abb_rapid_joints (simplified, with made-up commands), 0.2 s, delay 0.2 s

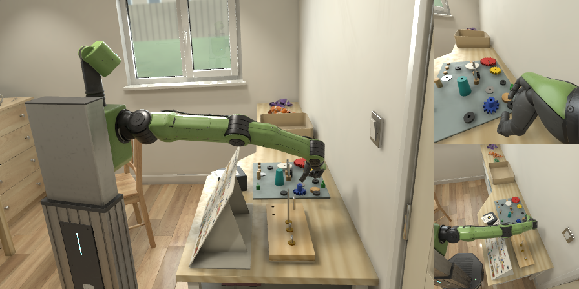R joints -46 93 39 54 128, 353 -707 103, 19 38 -90, 90 -43 0, 18, tips 17 24 106, 17 70 107, 6 44 74, -10 40 66. Torso joints 623. Base. Camera -1032 -849 737, 89 33 -32, 33 -94 -6
MoveAbsJ [-46.1,92.8,38.5,54.1,128.1], v10, fine, tool0;
g_MoveTo 17.8;
Set_thumb [16.5,24.0,106.1];
Set_index [16.9,70.0,107.4];
Set_middle [6.4,43.6,74.3];
Set_ring [-9.9,40.1,65.9];
Set_torso [623.0];
Set_base [0.0,0.0,0.0];

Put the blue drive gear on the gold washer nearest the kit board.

MoveAbsJ [-46.1,92.5,38.2,54.3,127.9], v100, fine, tool0;
g_MoveTo 17.6;
Set_thumb [16.5,24.2,106.0];
Set_middle [6.5,43.6,74.4];
Set_ring [-9.9,40.4,65.4];
Set_base [-0.1,0.0,5.0];
